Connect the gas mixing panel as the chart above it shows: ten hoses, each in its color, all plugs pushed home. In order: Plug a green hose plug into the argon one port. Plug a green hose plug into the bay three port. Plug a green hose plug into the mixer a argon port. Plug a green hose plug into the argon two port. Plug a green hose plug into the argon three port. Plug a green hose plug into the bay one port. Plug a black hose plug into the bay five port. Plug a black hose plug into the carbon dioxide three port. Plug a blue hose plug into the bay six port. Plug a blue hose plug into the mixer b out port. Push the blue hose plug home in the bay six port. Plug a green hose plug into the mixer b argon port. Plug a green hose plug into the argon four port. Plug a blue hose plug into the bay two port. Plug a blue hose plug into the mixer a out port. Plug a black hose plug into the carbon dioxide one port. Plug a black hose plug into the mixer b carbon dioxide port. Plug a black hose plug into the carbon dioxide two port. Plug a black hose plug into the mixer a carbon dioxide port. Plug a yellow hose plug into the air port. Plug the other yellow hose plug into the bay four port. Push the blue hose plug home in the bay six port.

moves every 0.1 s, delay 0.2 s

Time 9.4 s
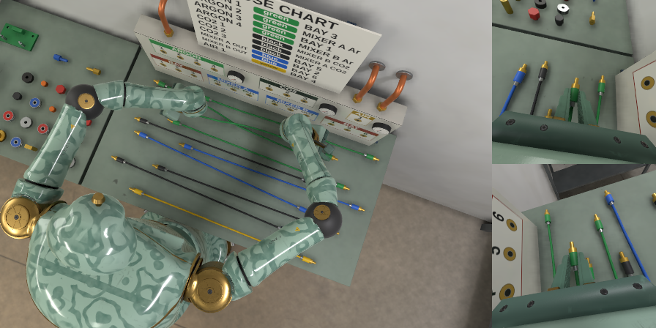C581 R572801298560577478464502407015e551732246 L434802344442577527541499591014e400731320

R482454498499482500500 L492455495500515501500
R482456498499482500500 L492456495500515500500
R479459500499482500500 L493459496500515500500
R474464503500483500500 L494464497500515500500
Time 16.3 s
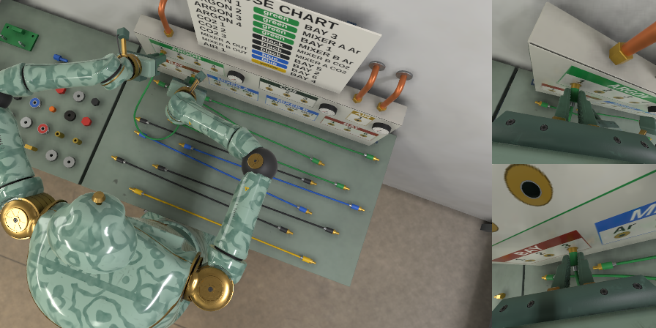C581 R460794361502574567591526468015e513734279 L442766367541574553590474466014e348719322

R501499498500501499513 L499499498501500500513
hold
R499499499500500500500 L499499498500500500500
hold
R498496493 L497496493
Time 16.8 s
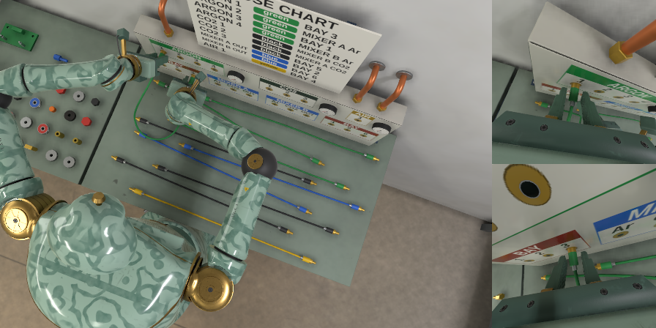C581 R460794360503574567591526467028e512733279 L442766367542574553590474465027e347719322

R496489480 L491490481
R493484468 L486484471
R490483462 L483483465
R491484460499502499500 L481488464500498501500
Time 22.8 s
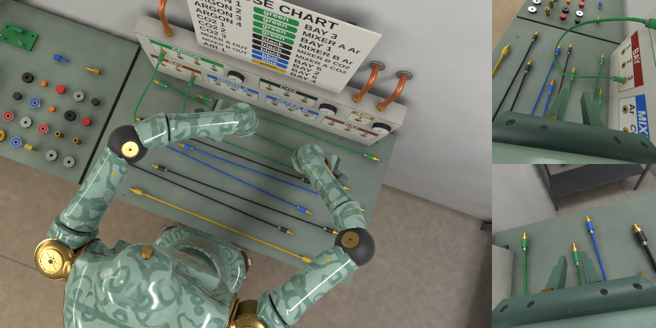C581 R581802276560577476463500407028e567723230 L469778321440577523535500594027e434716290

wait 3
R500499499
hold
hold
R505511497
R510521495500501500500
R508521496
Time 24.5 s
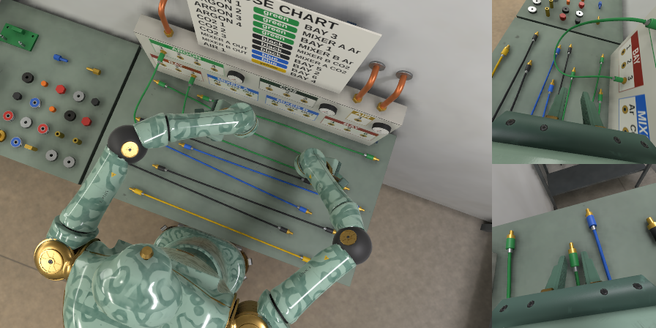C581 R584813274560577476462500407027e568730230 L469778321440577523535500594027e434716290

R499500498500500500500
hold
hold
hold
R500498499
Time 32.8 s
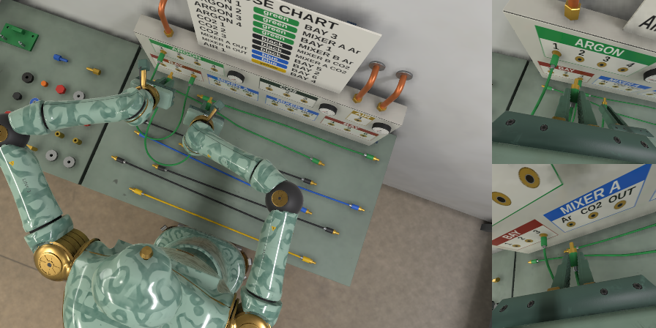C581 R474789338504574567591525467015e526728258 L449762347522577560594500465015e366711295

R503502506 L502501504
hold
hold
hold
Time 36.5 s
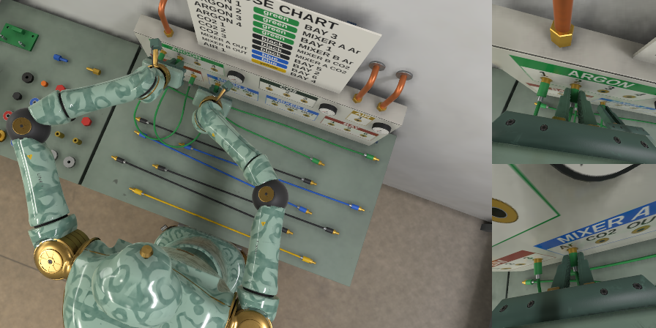C581 R480794353503574567591526467015e519736260 L455766363523576561593500464014e375715299

hold
hold
R499498498 L499499498
R496493488 L495494488
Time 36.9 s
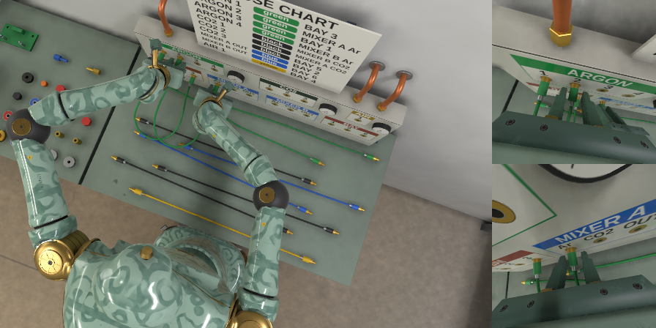C581 R480794353504574567590526466028e520736259 L455765362523576561593500464027e375715299

R494487476 L491487476
R492485467 L489484468
R491485463 L487484464
R491485459499502499500 L485486461499498500500
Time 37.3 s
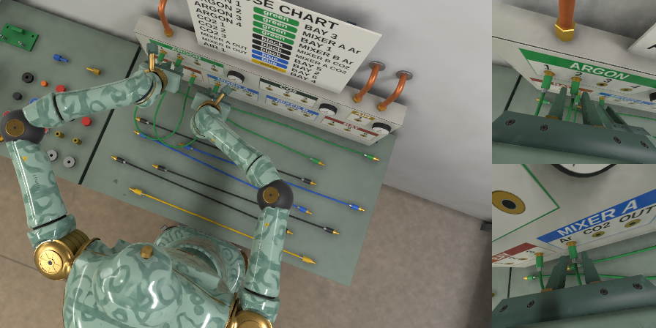C581 R479791348504574567590526466028e523732259 L453763357523576561593500464027e371713298

R491484456498504498500 L483487459499496500500
R492484453498507496500 L480489456499493500500
R495485452497510494500 L479492457499490501500
R500487454496512493500e488474497 L481496461499489501500
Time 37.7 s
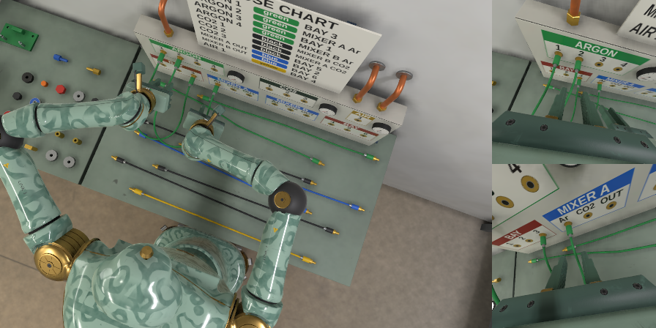C581 R475784330507574567590525463028e529721256 L446756341522576562594500467027e362708293

R507489459496514494500 L484499467499489501500
R516493467496516496500 L489502476498490501500
R524496474496516497500 L493503484499492500500
R530498478496517497500 L497506490500494500500
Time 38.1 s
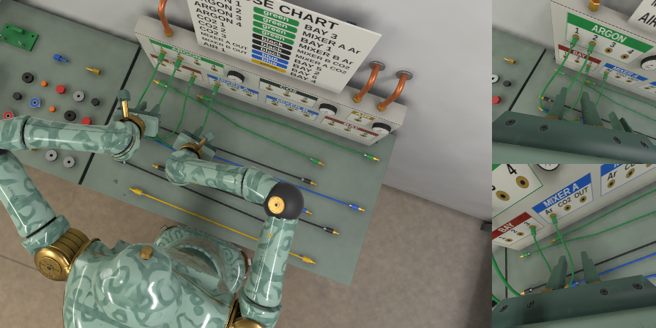C581 R475778311524575561584516448028e525710255 L438754324512576564598500481027e358704289

R534499481497518498500 L500507494500495501500
R536500482497518499500 L500508495499495501500
R536500483497518498500 L500507495499496500500
R535500482497518498500 L500507495500496500500
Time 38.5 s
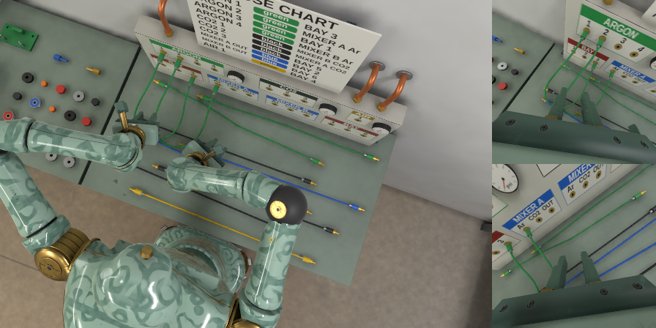C581 R487777301541577549569510428028e527705252 L436756319506576564600500491027e361702289

R535500482498518498500e515499494 L500508495500495500500
R535500482498518498500 L500508495500495500500
R535500482497518499500 L500507496500496500500
R534499482497518499500 L500507496500496500500
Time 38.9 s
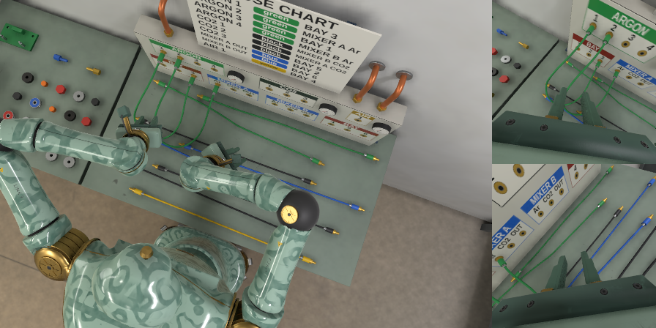C581 R503777293553577534547506412028e533703249 L436760317501577564600500498027e365702291

R534499482498518498500 L500507495500495500500
R534500482498518498500 L500507495500495500500
R531500483498516498500 L500507495500496500500
R519499489498510499500 L500504497
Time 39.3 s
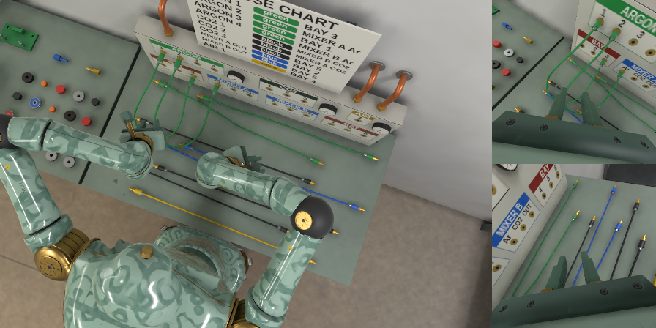C581 R518777286562577516522502402028e540702246 L436763316497577564600500505027e368702293

L500501499500499500500
hold
hold
L500499499 B500499500
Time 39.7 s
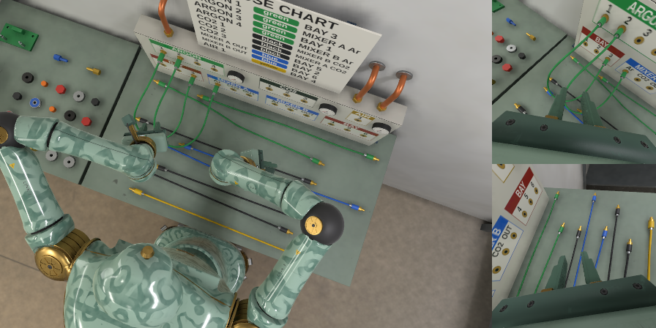C581 R526777281564577504506500400028e544702243 L436766314494577564600500509027e371702293

B503493500
B508482500
B512470501
B516461501
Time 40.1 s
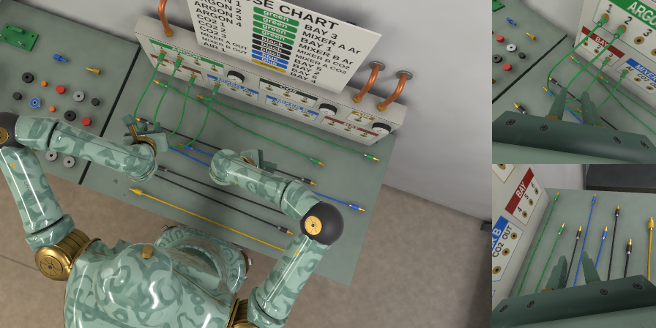C581 R527777281564576504507500400028e546702243 L437765314494577564600500509027e372702294

B519455501
B520453502
B519455502
B517461501
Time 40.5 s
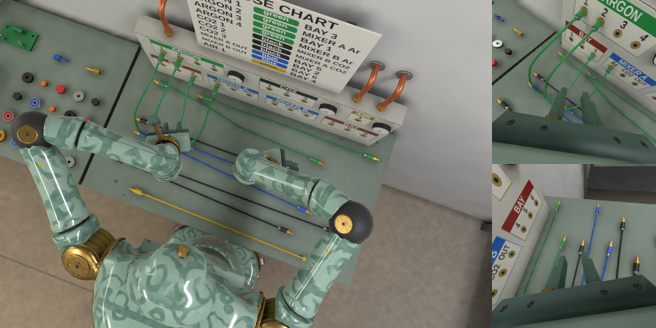C581 R545777282564577504507500400028e563702244 L455765315494577564600500509027e389702294

B513471501
B508482501
hold
hold
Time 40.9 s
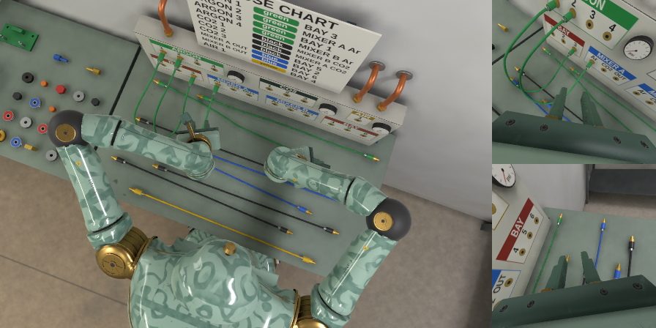C581 R563778283564577504507500400028e581702245 L473765316493577564600500510027e407702295

hold
hold
hold
hold
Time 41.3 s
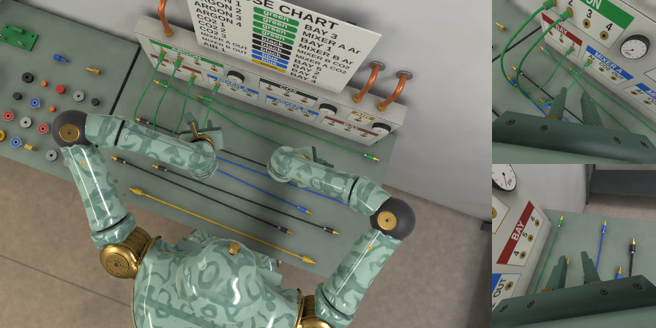C581 R564777283564577505507500400028e583702246 L474765316494577564599500510027e409702295

hold
R498507506500507500500 L504499508
R496514513500515500500 L508499516
R495517516500518500500 L510501520
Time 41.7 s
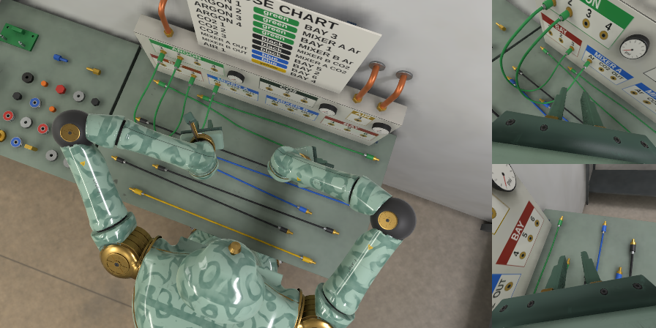C581 R564777283564577504507500400028e583702246 L474765316494577564600500510027e409702295

R494517516500518500500 L510500521
R494516515501518500500 L510498520
R495517515501517500500 L510498519
R496519514500516500500 L509499518
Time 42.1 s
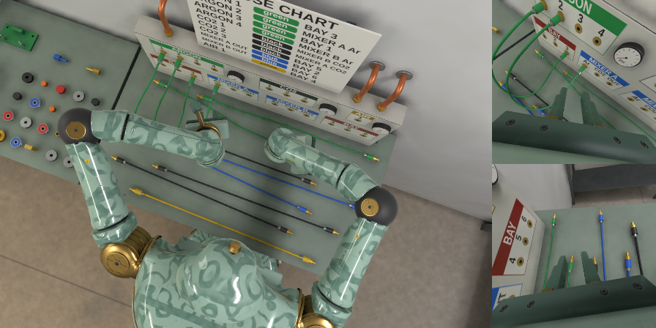C581 R562784290563577488482499402028e575710253 L478766324493577564599500510027e411704296

R497521513501514500500 L508500516
R500526507501509500500 L505499510
R504529501500504500500 L502499503
R503522499 L501499500
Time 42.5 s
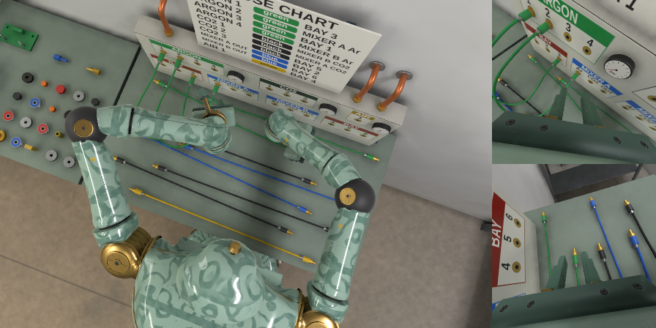C581 R560793296558577473458500409028e567720259 L482766333493577564599500510027e415705297

R501511499
R500504499
hold
hold
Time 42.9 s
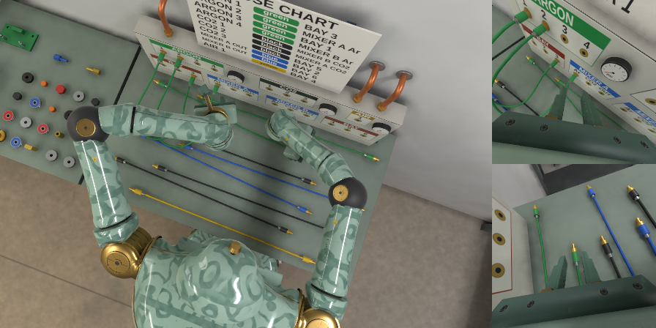C581 R561802297557576470454499411028e566728260 L483765334494577564600500510027e415705298

hold
R505510497501500500500
R510521495
R508522496
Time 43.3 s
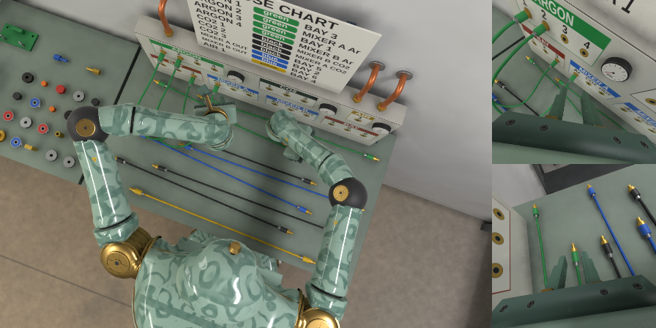C581 R562803297557577471455500411028e566728260 L483765334494577564600500510027e415705298

R504518498
R501512499
R500506500
R500502500
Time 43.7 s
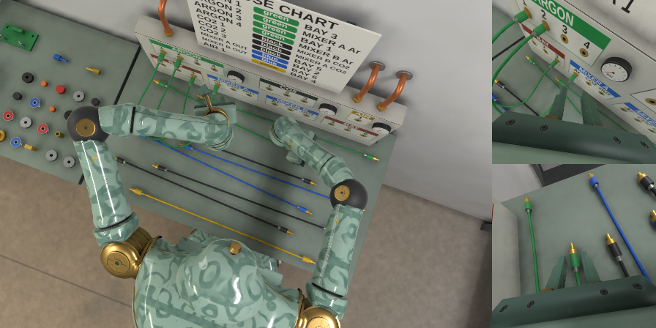C581 R565812295557577471455500411028e568734259 L483765334494577564600500510027e415705298

hold
hold
R500502499500500500472
hold
hold
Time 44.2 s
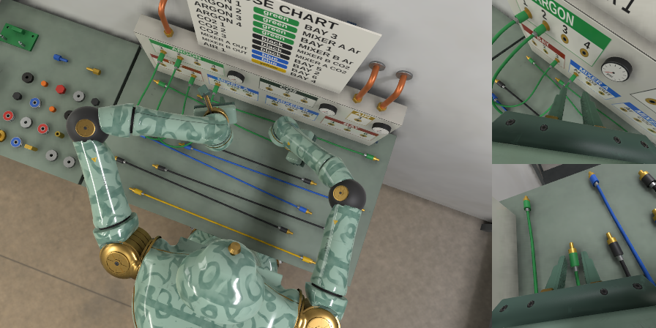C581 R564813295557576471455500411028e568735260 L483765333494577564600500510027e415705298

R500502500
hold
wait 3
R501488500e506493498
R504474499e511482496 L501500500500499500500
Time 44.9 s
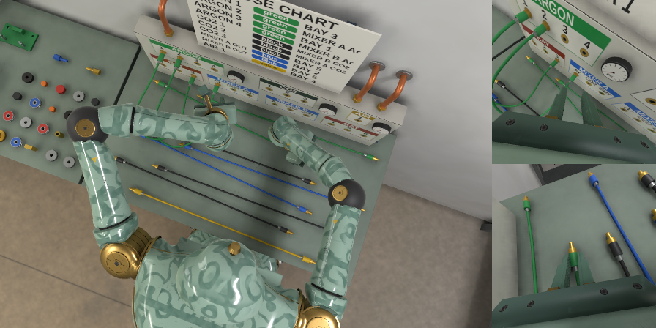C581 R564813295558576471455500411015e567735260 L483765333494577564600500510027e415705298

R513468496 L503501499500494500500
R521471493500499500500 L504502498500488500500
R528474491 L506504498500484500500
R532475491500499500500 L507505498500482500500
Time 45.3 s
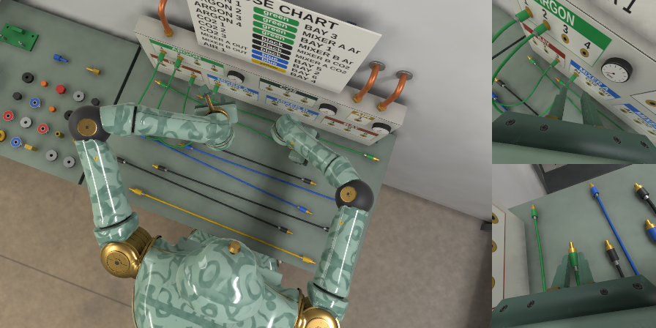C581 R567804295557577471455500411015e572728258 L483766334491577564599500514027e417705298

R533474491499498500500 L507504497501481501500
R533474490499498499500 L506504497501481501500
R533475490500498499500 L506505497500482500500
R533475491 L507505497500482500500
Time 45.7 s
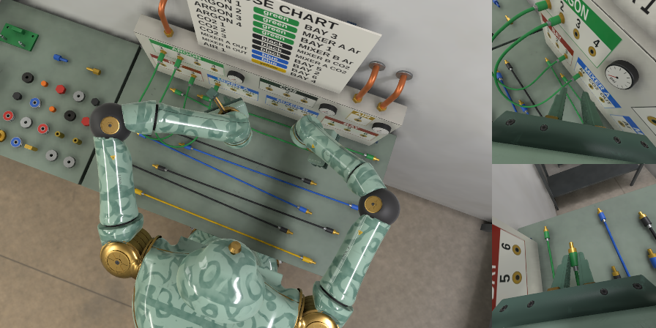C581 R580793291558577473458500409015e583718251 L486768333475576559592500539027e430704299

R533475490499499500500 L507504497500482500500
R533475490499498500500 L507504496500482500500
R533475490e517487479 L507504496500481500500
R532474491500498499500 L508504496500481500500
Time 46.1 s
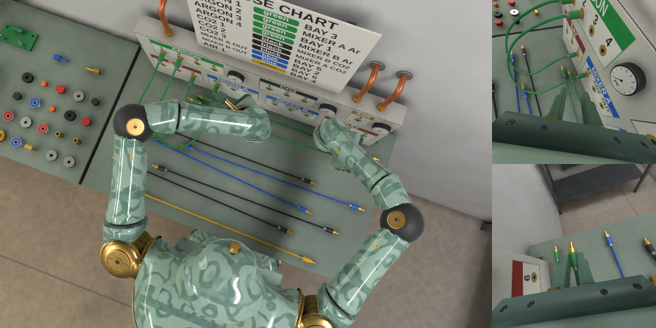C581 R595782287559577475460500408015e592709242 L489770332459576550577500564027e442705299

R532475491500498499500 L508505496500482500500
R531476491 L507507497501483500500e520513498
R527479492500499500500 L506511497501485500500
R522482493500498500500e510496484 L506516497500488500500
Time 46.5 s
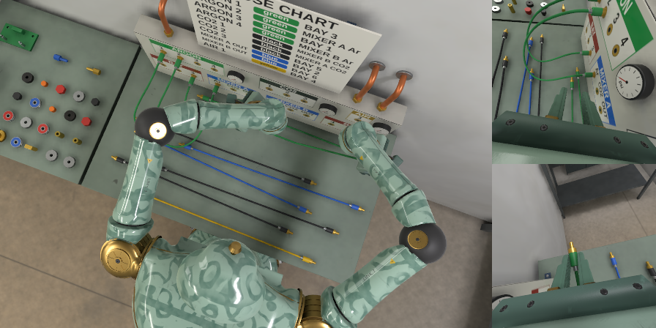C581 R609771283559577476463500407015e599703232 L493773330446576536556500583027e453709298

R517487494 L505523499500491500500
R512490496 L503528500500493500500
R507493498500500499500 L501533500
L500538500
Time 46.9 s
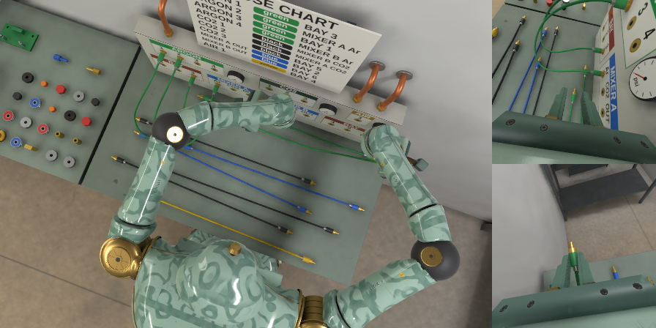C581 R620764280559577478465500406015e603700225 L495780329440576525538500592027e460717297

L501539501
R500499500 L500537502
L500525501
L500511500
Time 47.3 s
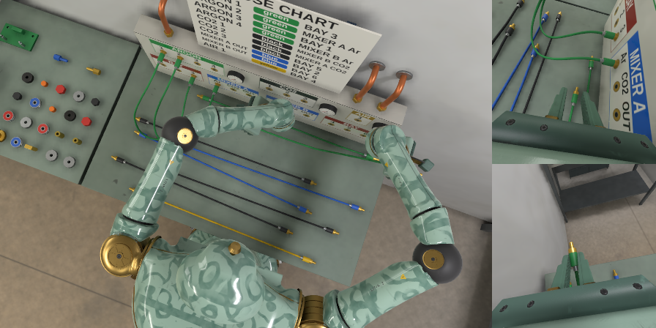C581 R622762279560577478465500406015e603699224 L496796329439576522535500594027e463728298

L500503499
hold
L500500500500499500500
hold
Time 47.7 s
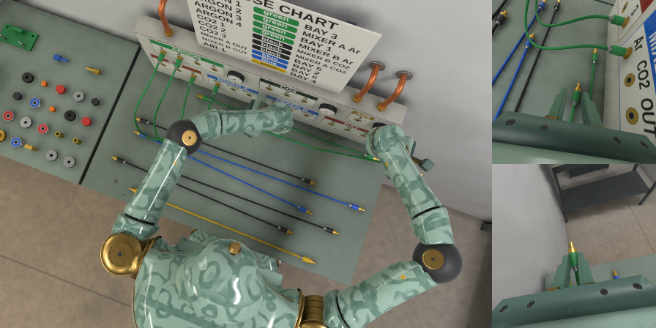C581 R622762279560577478465500406015e603699224 L496803330440576523536500593027e464733298

hold
L499499499
hold
L499501500500501500500
